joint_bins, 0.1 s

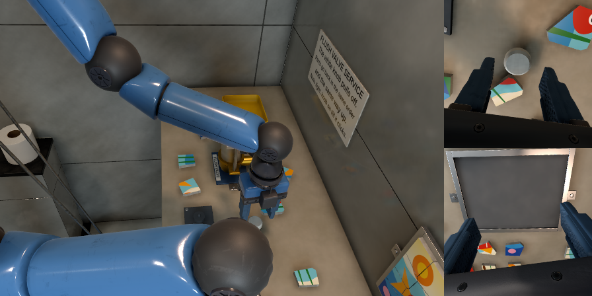R joints 24 -12 125 0 -114 -24, 327 -324 198, 0 0 -100, 0 100 0, 94. L joints -32 27 52 0 -79 -61, 506 -51 64, 0 0 -100, 100 -5 0, 54. Torso joints 827. Base. Camera 253 -473 722, 25 68 -69, 96 -29 6

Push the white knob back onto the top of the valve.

128 128 128 128 128 128 255 128 130 120 128 134 128 147 128 128 128 128
